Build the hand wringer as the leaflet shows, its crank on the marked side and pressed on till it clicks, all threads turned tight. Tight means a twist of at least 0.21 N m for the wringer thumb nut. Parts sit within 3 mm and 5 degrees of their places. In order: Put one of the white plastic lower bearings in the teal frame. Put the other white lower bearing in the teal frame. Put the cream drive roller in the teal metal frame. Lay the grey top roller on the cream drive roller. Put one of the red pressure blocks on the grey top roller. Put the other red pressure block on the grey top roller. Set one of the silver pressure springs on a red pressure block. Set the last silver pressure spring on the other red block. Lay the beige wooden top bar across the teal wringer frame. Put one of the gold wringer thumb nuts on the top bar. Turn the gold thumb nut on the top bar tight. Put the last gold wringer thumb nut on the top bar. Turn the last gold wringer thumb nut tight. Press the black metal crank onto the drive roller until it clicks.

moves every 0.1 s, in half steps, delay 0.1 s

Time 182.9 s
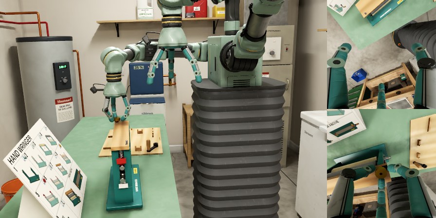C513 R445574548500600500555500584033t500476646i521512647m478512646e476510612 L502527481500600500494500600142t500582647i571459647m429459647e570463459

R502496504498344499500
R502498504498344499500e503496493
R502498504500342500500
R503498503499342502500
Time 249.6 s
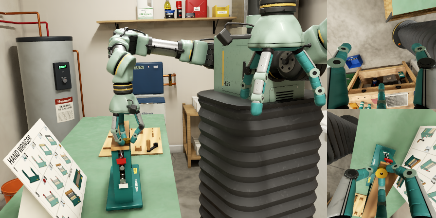C513 R464575480500600500405500530023t500480646i518510647m485509646e459501549 L546527388500600500461500592142t500582647i571459647m429459647e617463390

R500496503500664500500
R500496503502664501500
R500496503502664501500m511492494
R500498503502664501500
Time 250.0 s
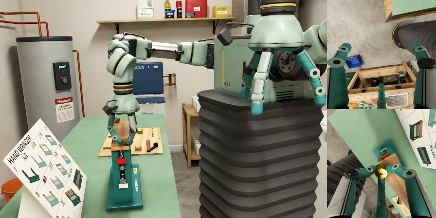C513 R464575480500600500452500588022t500480646i517510647m484509646e458504550 L546527388500600500461500592142t500582647i571459647m429459647e617463390

R500498503499664502500
R500498503499664502500
R499496504499662502500
R499498504500662500500e498542496
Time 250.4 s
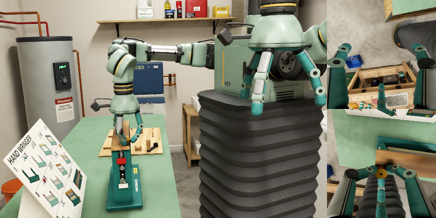C513 R464575480500600500536500593022t500480646i517510646m484509646e458509550 L546527388500600500461500592142t500582647i571459647m429459647e617463390

R499498504500664500500
R499498504500664500500
R499496504500664500500
R499496504500664500500i488491493m513492493
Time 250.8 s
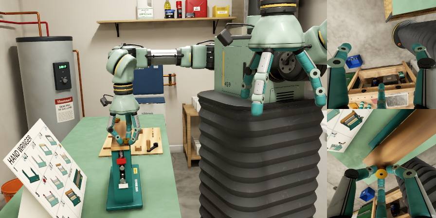C513 R464575480500600500598500522022t500481646i517511646m483509646e457516551 L546527388500600500461500592142t500582647i571459647m429459647e617463390

R501498506500664500500
R501498506500664500500
R501498506500664500500
R501498506500664500500t500507497i490493495m510493495e506552489
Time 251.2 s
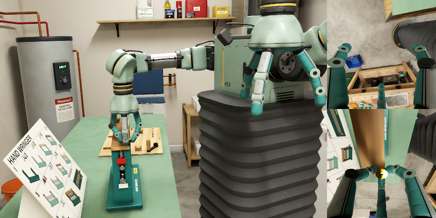C513 R464575480500600500580500439022t500481646i517511647m484510646e457523551 L546527388500600500461500592142t500582647i571459647m429459647e617463390

R501498506500662500500t500502499i496497498m503497498
R502498504500654500500t500499500i500501500m499500500
R502498504500614500500t500498500i501501500m498501500
R502498504500568500500t500496500i502501500m497501500
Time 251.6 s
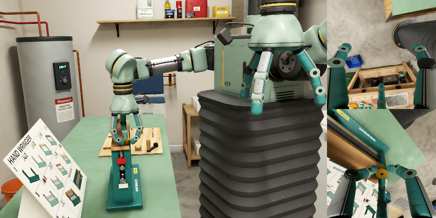C513 R463575480500600500517500401024t500480646i519511647m484511647e458529550 L546527388500600500461500592142t500582647i571459647m429459647e617463390

Ri502501500m497501500
Rt500498500
Rm497501500
Rt500499501
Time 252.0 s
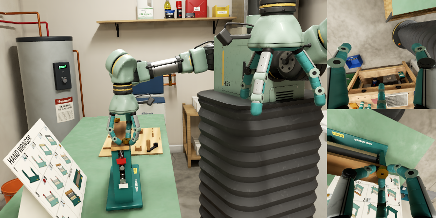C513 R463575480500600500487500401031t500477646i521513647m480512647e459531549 L546527388500600500461500592142t500582647i571459647m429459647e617463390

R503498503500500500500
R502498504500490500500
R500498503500448500500t500499500
R500496503500400500500
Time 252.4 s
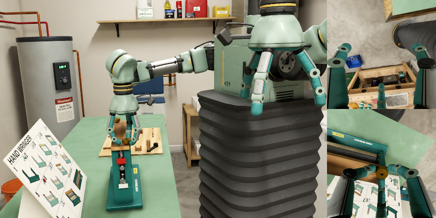C513 R464575480500600500493500400033t500476647i521513647m478513647e459531549 L546527388500600500461500592142t500582647i571459647m429459647e617463390

R502496501500364500500
R502496501500346500500
R503498500500340500500
R502498501500338500500
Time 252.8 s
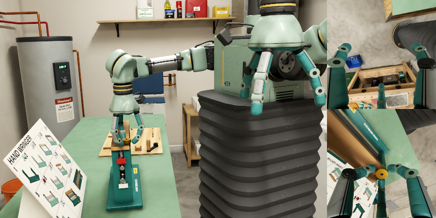C513 R463575480500600500555500416034t500475647i521513647m478513647e458526550 L546527388500600500461500592142t500582647i571459647m429459647e617463390

R502498501500338500500
R503496503500338500500
R503496503500336500500e500464497
R503496503500336500500
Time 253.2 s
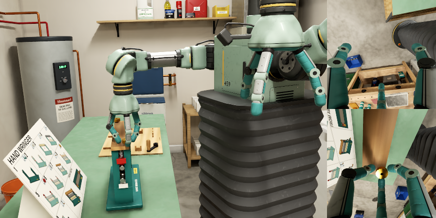C513 R464575480500600501600500499034t500475647i521513647m478513647e457517550 L546527388500600500461500592142t500582647i571459647m429459647e617463390

R503498503500336500500
R503498503500338500500
R503498503500338500500
R503498505500338500500
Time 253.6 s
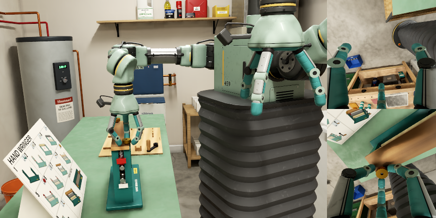C513 R464575480500600501573500568034t500475647i521513647m478513647e457512550 L546527388500600500461500592142t500582647i571459647m429459647e617463390

R503496505500336500500
R503496505500336500500
R502498504500336500500
R500498503500338500500
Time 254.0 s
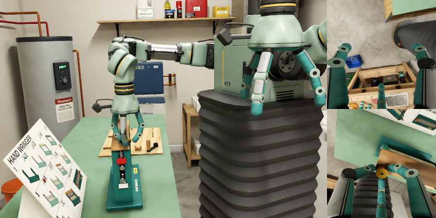C513 R464575480499600500484499599034t500475647i521513647m478513647e458505549 L546527388500600500461500592142t500582647i571459647m429459647e617463390

R499498504500338500500
R500496503500338500500
R501498506500338500500
R500496503500336500500e504484495
